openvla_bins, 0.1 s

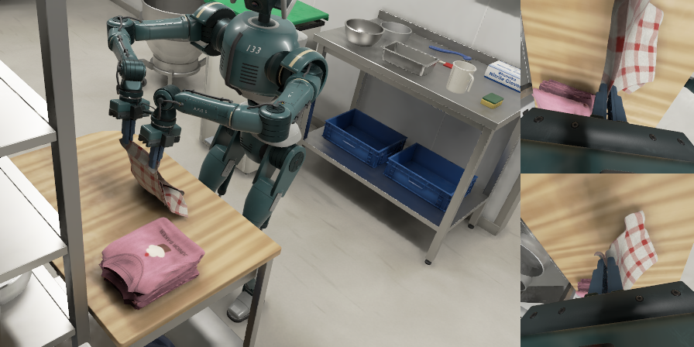R -398 -103 1591, -15 93 34, 68 -15 72, 4. L -306 -30 1531, -27 85 46, 67 -18 72, 4. Base. Camera 1892, 14 -80 -58

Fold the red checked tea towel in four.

130 122 123 124 125 131 12 130 122 123 124 125 131 2 128 128 128
